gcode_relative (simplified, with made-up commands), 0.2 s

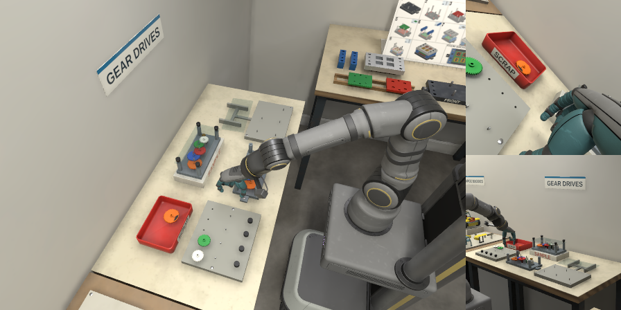R 475 136 80, 0 -1 -100, 100 2 0, 32, tips 13 9 104, 13 70 105, 6 37 62. Base. Camera 317 586 791, 21 -62 -75, -95 -31 -1

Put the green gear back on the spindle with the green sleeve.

G91 G1 X11.3 Y46.5 Z-7.4 A0.0 B0.2 C3.7 S31.8
